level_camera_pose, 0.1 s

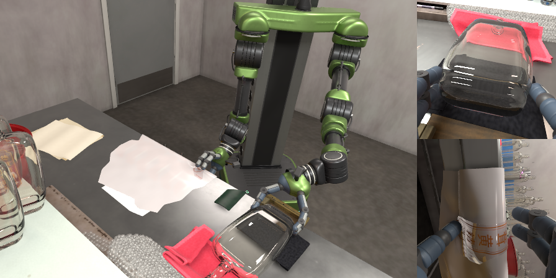R 23 663 793, -56 0 -83, 0 -100 0, 60, tips 0 -39 145, 12 38 147, -12 38 147. L 222 598 559, -55 35 -76, -81 0 59, 103, tips 0 60 146, 12 -59 147, -12 -60 146. Camera 1403, 4 55 84, 100 -7 0
R506666448444500417500400500060t500500500i500500500m500500500 L556649390445535424419500559103t500500500i500500500m500500500

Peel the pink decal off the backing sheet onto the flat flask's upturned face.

R506665448444500417500400500060t500500501m500499500 L556650390445535424419500559088t500491501i500506502m500509501
